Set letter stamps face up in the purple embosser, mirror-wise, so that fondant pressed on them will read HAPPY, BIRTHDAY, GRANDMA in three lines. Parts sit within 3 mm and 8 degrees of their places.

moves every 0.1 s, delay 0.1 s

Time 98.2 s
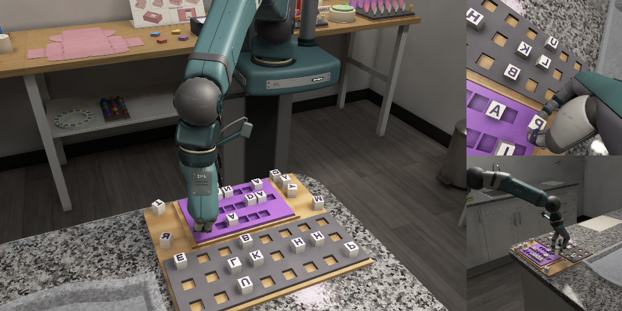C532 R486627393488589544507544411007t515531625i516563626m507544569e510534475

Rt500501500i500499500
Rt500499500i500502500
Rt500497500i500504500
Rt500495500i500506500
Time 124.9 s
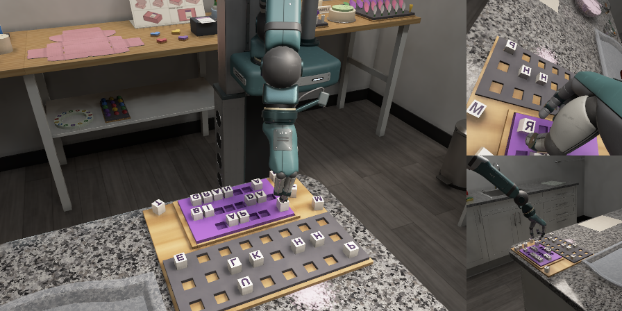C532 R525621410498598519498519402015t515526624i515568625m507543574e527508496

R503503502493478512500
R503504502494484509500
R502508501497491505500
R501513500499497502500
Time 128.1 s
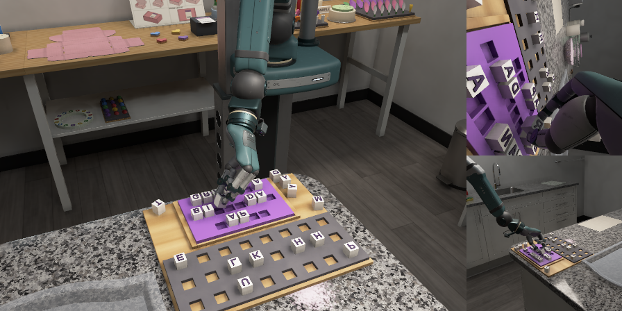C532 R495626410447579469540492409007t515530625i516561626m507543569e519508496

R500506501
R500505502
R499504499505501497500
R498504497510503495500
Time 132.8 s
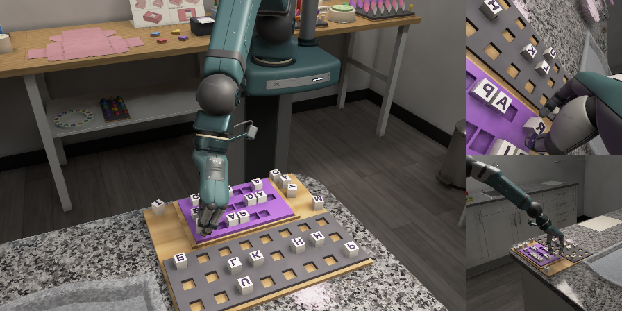C532 R486628394470595510516515403017t515524625i515570626m507543573e513520485

hold
R500499500
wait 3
R500492500t500501500i500498500
R500484500500501500500
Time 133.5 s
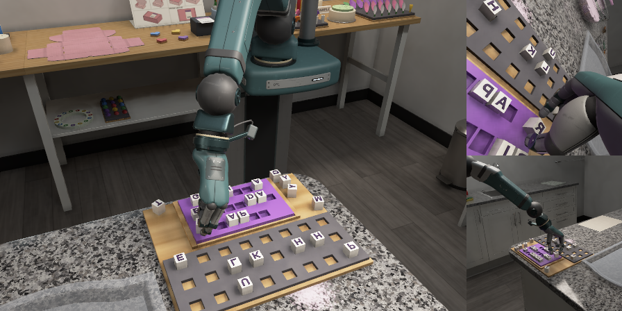C532 R486627394470595510516515403017t515524625i515570626m506543574e513520485

R499484500499504498500t500501500
R497491500498507497500
R496498500497508496500
R496501500497508496500
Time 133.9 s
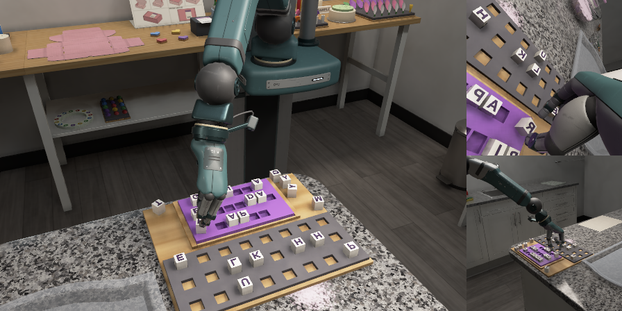C532 R485622394472596510512513402015t515525625i515568626m506543574e513518487

R497507500498506497500
R499513500
R500514500
R500510500t500505500i500493500
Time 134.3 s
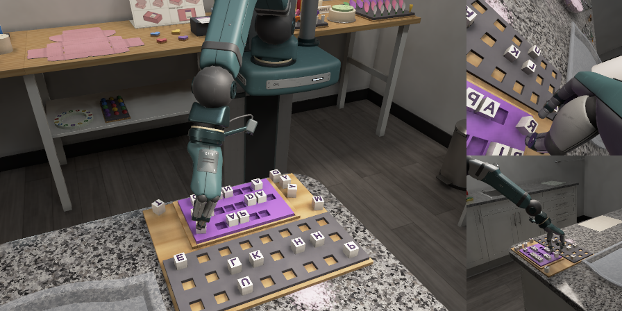C532 R484625394477597509504510401015t515525625i515568626m506543574e512519486

R500506501
Rt500505500i501492500
Rt500505500i501492500
Rt500502499i501496499
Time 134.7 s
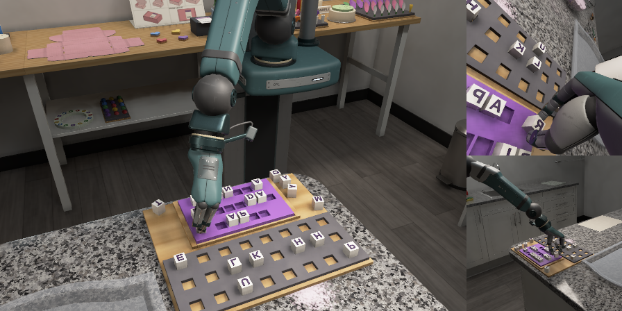C532 R484628394477597509504510401008t515529625i515562626m506543574e512520485

Rt500504499i500494498m500500498
R500498500t500505498m500500497
R500490500i500496499
R501482501500499501500t501504499m501500497
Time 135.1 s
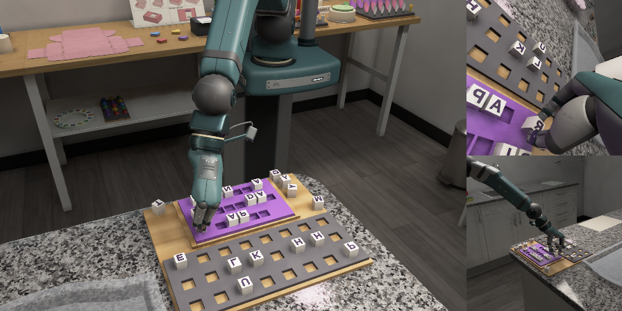C532 R485628394477597509504510401007t515529625i515560626m506543572e512520485

R504484506497496503500
R508490512494492507500
R513495520491487511500t500504499i501496498m500500498
R517497526488483515500
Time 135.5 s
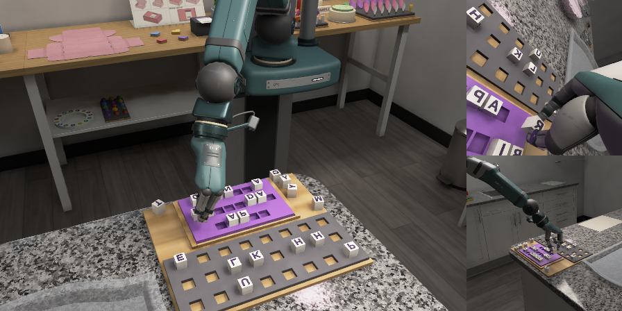C532 R486622396472596504509507401007t516529624i515560626m507543570e514515490

R519501530487482518500
R518504530487483518500
R515506524489487516500
R511505518492491512500
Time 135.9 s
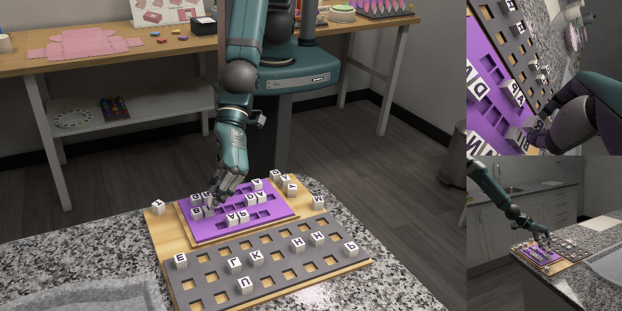C532 R492622406452585479532495406007t515529624i516560625m507544568e518508497

R506504509496495506500
R502502503
hold
R500500500500500500500
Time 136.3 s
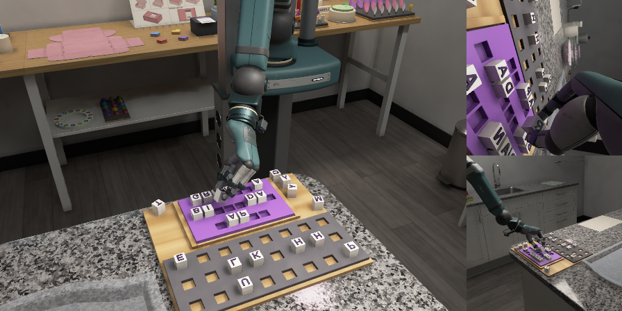C532 R495623411446578468541492409007t515529624i516560625m507544568e519507498

hold
hold
R500507498502501498500
R499513497504501497500
R499513498503501498500
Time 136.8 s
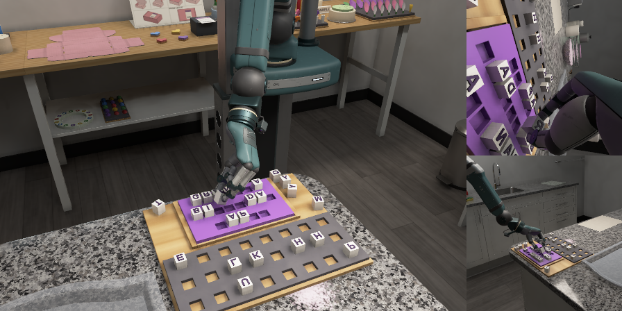C532 R495625410447579470541493409007t515529624i516560625m507544568e519508497

R500508499
R500506502
R500505502501500500500
R499504500505501497500
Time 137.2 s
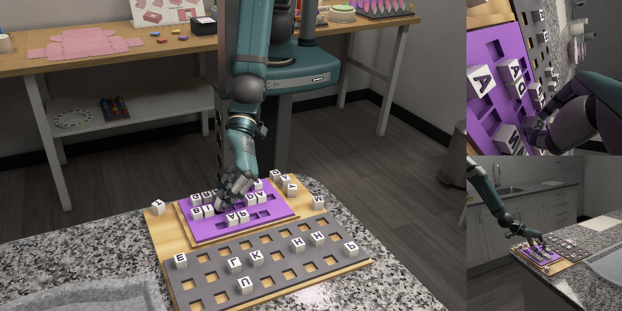C532 R495628410447580472540494409007t515530624i516560625m507544568e519510495

R499504497509503495500
R497503496510503495500
R496502496509503496500
R496501496509502496500
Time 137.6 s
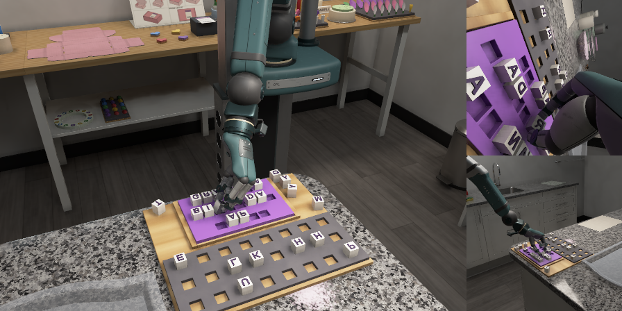C532 R494630409451586482537502407007t515530624i516561626m507544568e518510494

R496501495510502496500
hold
hold
hold
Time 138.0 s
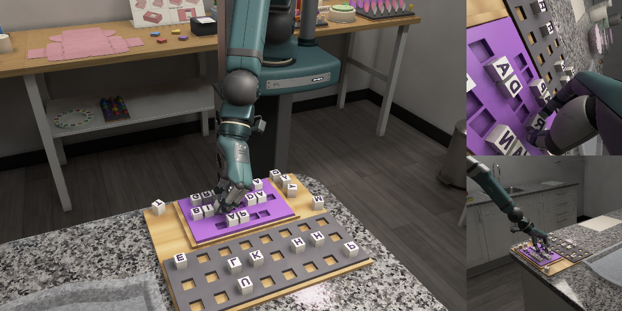C532 R493630408455589493535510407007t516530624i516560625m507544568e518511493

R499498500500500500500
R499494499
R499490499
R500487500t501504499
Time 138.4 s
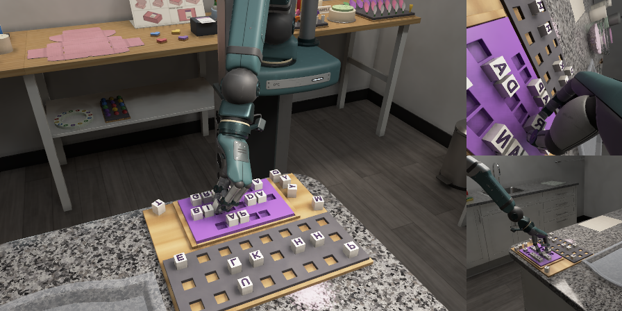C532 R493629408455589493535510407007t515530624i516560625m507544568e518511494

R500487501
R500489500
R500494500
hold
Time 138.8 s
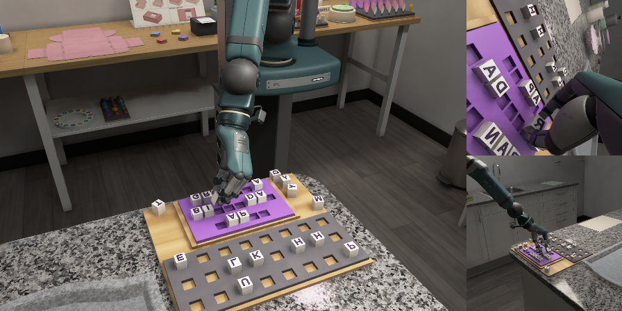C532 R493624408455589493535510407007t516530624i516560625m507544568e518509496

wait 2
R500498500
R499497499500501499500
R496495492502503498500
R492495484504506495500
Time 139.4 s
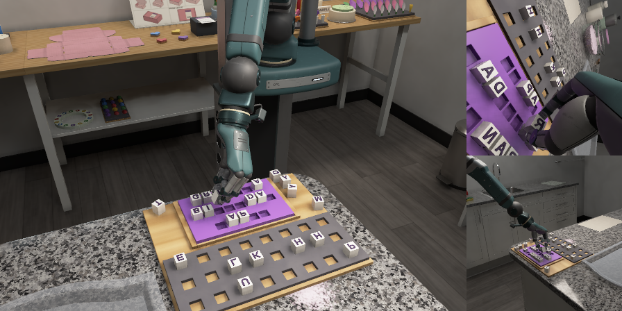C532 R493623408455589493535510407007t516530624i516560625m507544568e518508497

R486497473506510492500
R483500467507512491500
R484503470506511492500
R488506478504508494500
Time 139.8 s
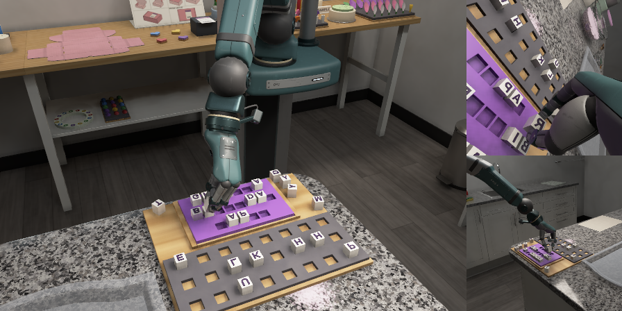C532 R489622399464593505524515404007t516530624i516560625m507544568e516514491

R494511488502505497500
R498514496
R500512500
R500507500t501503500i500497500
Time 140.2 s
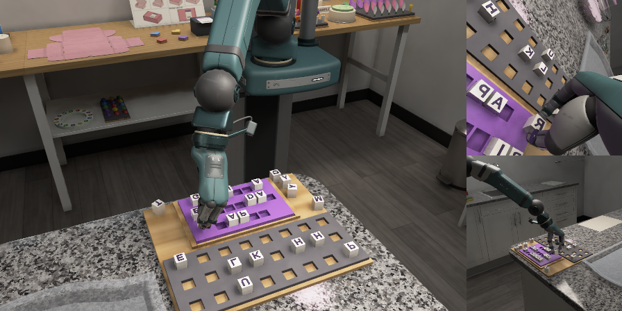C532 R486626393470595512517518403007t516530624i516560625m507544568e513521485

R500503500t500501500i500499500
Rt500499500i500501500
Rt500497500i500503500
Rt500495500i500505500
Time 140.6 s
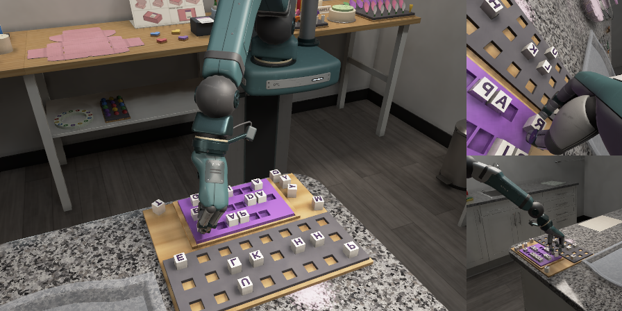C532 R485628393469595511517517403008t516529624i516561626m507543568e513521484

Rt500494500i500508500m500500502
Rt499498500
Ri499504500m500500502
Rm500500502
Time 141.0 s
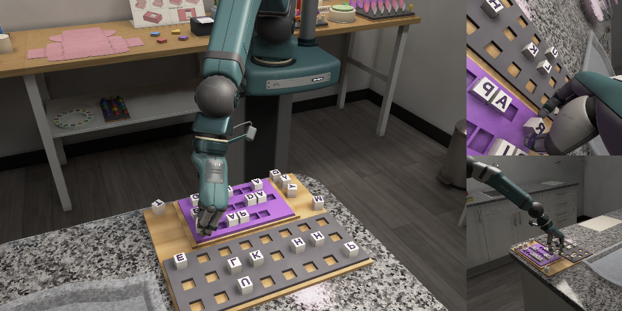C532 R486628393469595511517517403017t516524624i516568626m507543570e513521484

Rm500500502
Rm500500502
R500499500m499500502
Rm499500502
Rm500500502
hold
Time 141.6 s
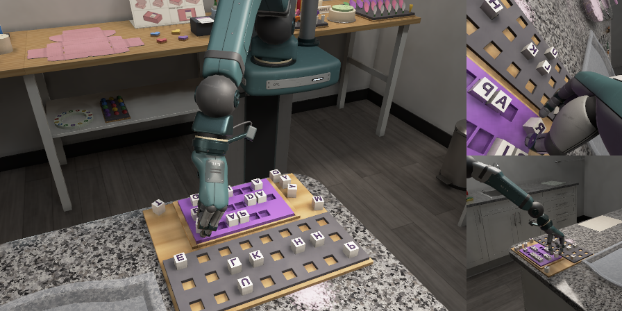C532 R486628393469595511517517403017t515525624i515570626m506543574e513521484

hold
R500490500t500501500i500498500
R500482500
R499483500501504497500
R498491500502510494500
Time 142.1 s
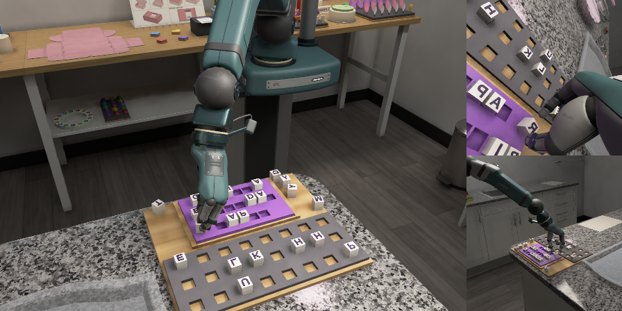C532 R486623393470595511517517403015t515525624i515568626m507543574e513520485

R496496499502516491500
R495498499502519490500
R495499500502518491500
R496501500502514493500
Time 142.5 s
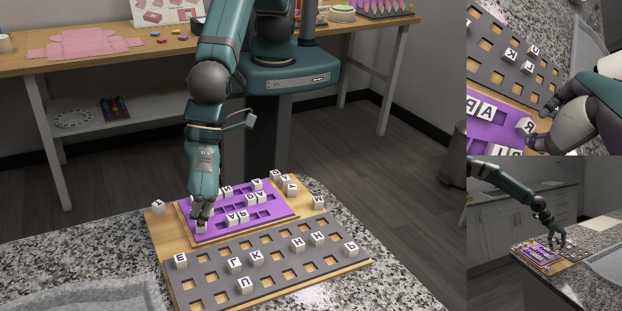C532 R485622394485597519497519402015t515525624i515568626m507543574e512520485

R498508500501508496500
R500514500
R500515501
R500511500t500505500i500493500
